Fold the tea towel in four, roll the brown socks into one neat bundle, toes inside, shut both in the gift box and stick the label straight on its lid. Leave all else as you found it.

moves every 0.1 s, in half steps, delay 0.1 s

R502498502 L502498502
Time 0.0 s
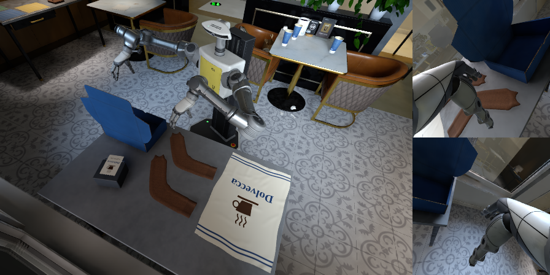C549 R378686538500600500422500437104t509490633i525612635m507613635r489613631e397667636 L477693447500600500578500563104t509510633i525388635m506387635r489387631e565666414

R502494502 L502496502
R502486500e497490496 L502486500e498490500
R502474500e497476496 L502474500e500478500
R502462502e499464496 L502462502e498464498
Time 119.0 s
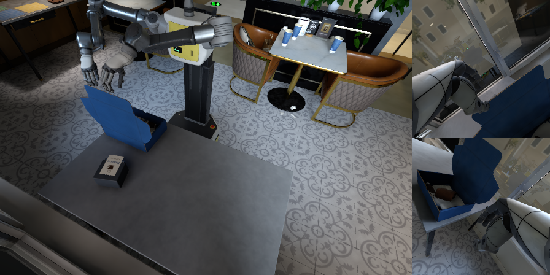C549 R340683515508599492510491401045t514520634i525581635m507581635r489582632e325615632 L404631434480596482552526581040t514477634i525421635m507421636r489421631e517584478

B494473500
B496482500
B498490501
hold
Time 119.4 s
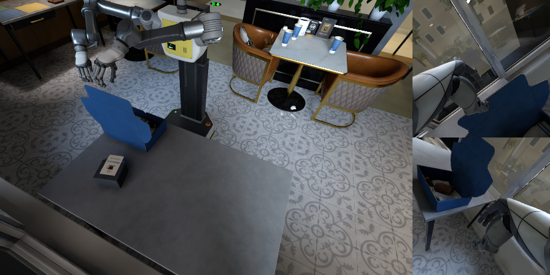C549 R331683522508599492510491401045t514520634i525581635m507581635r489582632e318616637 L396631441480596482552526581040t514477634i525421635m507421636r489421631e510584483

hold
hold
hold
hold
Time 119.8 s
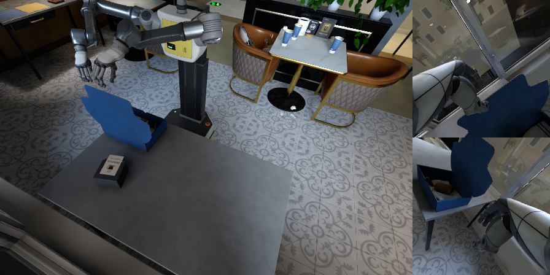C549 R332682521508599492511492401045t514520634i525581635m507581635r489582632e318615637 L397631440480596482552526581040t514477634i525421635m507421636r489421631e510584483

R541504476500492502500t501503500i500497500m500496500r500496500 L502498502
R582508448501484504500t501507500i500494500m500493500r500493500
R598510436501480504500t502510500i500491500m500490500r500490500
R598512438501480504500t502510500i500490500m500490500r500490500
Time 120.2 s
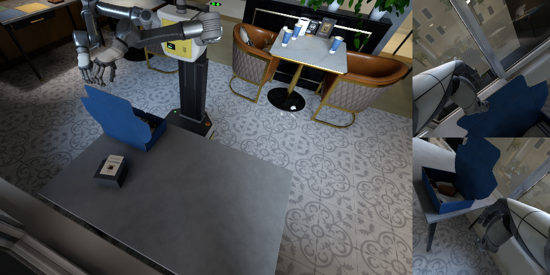C549 R342684515507600493518492402035t514525634i525577635m506576635r489577632e316623626 L396631440480596482552526581040t514477634i525421635m507421636r489421631e510584483

R597512440499480504500t502510500i500490500m500495500r500494500
R595512442498482502500t500503500i500496500m500495500r500494500
R595510442498482502500t500502500i500496500m500496500e510540400
R595512442499480504500t500501500i500499500m500499500
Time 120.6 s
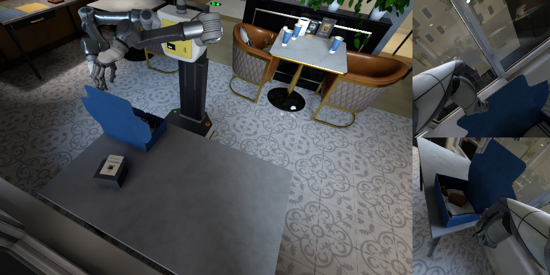C549 R362687501505600494532493406016t516534634i525567635m506567636r489567632e316633607 L396631440480596482552526581040t514477634i525421635m507421636r489421631e510584483

R597512440499480504500t501510497i499494498m500498498
R597512440501480504500t500501500i500499500m500499500
R595512442500480502500t500503499i500498500m500498500
R595514444502478502500t500508498i500496499m500497499
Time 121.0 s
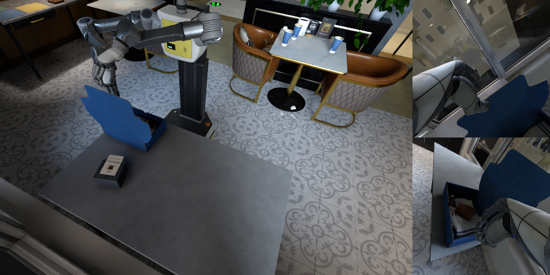C549 R382690488503600496546495411009t517539633i524563635m506565635r489566632e322640585 L396631440480596482552526581040t514477634i525421635m507421636r489421631e510584483

R596516446504474499500t499498501i500501500m500499500
R598518448504472497500m500501501
R598522448505472495500m500502501
R596522448507470495500e568504406
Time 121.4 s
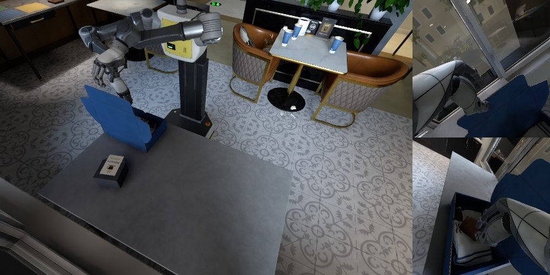C549 R400694478504600500560497420008t517539634i524563635m506564635r489566632e330643569 L396631440480596482552526581040t514477634i525421635m507421636r489421631e510584483

R598520448508470497500
R594520451506470497500
R581530458506474497500
R564544469504482497500
